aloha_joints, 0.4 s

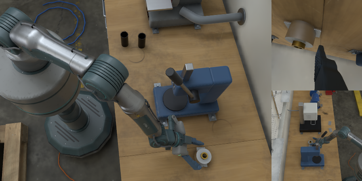R joints 84 74 80 -45 -33 23, 210 -773 57, 45 -68 -58, 83 55 1, 90. Torso joints 397. Camera -109 -659 1179, 29 23 -93, 62 -79 0
[1.462, 1.286, 1.388, -0.777, -0.571, 0.406, 1.00, 0.397]

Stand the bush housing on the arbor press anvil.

[1.444, 1.401, 1.168, -0.886, -0.495, 0.549, 0.56, 0.397]
